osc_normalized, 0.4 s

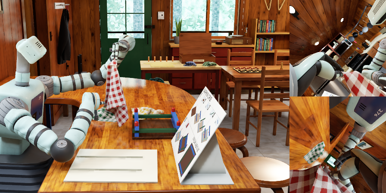R 427 63 1152, 55 80 -25, -82 57 0, 18, tips 13 24 105, 18 55 105, 3 55 105. L 498 72 1370, -13 -70 -71, 12 70 -71, 0, tips 9 -35 104, 17 -40 104, 1 -42 105. Base. Camera 695 -1695 1626, -3 97 -24, 100 3 0

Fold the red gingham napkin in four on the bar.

[-0.007, -0.005, 0.005, 0.000, 0.000, 0.000, 0.55, 0.000, 0.000, 0.000, 0.000, 0.000, 0.000, 0.000, 0.000, 0.000, 0.002, -0.004, -0.002, 0.000, 0.000, 0.000, 1.00, 0.000, 0.000, 0.000, 0.000, 0.000, 0.000, 0.000, 0.000, 0.000, 0.000, 0.000, 0.000]
